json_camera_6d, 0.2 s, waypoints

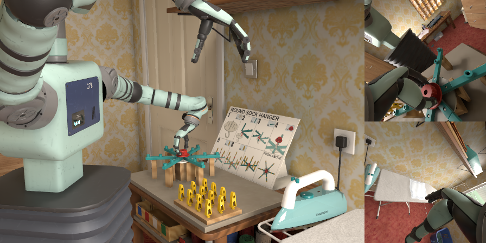R 74 -127 750, 3 98 20, 98 1 -20, 81, tips 13 -10 103, 18 89 104, 3 90 105. L -1 123 1560, 3 98 20, 66 -17 73, 27, tips 13 -18 104, 18 -57 105, 4 -59 105. Base. Camera 567, -3 -98 -20
{"right": {"position": [0.074, -0.127, 0.750], "rotation": [0.200, -0.204, 0.958, 0.979, 0.011, -0.202], "gripper": 0.081, "thumb": [0.013, -0.010, 0.103], "index": [0.018, 0.089, 0.104], "middle": [0.003, 0.090, 0.105]}, "left": {"position": [-0.001, 0.123, 1.560], "rotation": [-0.749, -0.107, 0.654, 0.662, -0.171, 0.730], "gripper": 0.027, "thumb": [0.013, -0.018, 0.104], "index": [0.018, -0.057, 0.105], "middle": [0.004, -0.059, 0.105]}, "base": [0.000, 0.000, 0.000]}

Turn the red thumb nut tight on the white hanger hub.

{"right": {"position": [0.075, -0.127, 0.750], "rotation": [0.199, -0.206, 0.958, 0.979, 0.012, -0.201], "gripper": 0.081, "thumb": [0.013, -0.010, 0.103], "index": [0.018, 0.089, 0.104], "middle": [0.003, 0.090, 0.105]}, "left": {"position": [0.000, 0.123, 1.561], "rotation": [-0.390, -0.172, 0.905, 0.920, -0.108, 0.376], "gripper": 0.012, "thumb": [0.012, -0.033, 0.101], "index": [0.017, -0.046, 0.102], "middle": [0.004, -0.053, 0.103]}, "base": [0.000, 0.000, 0.000]}
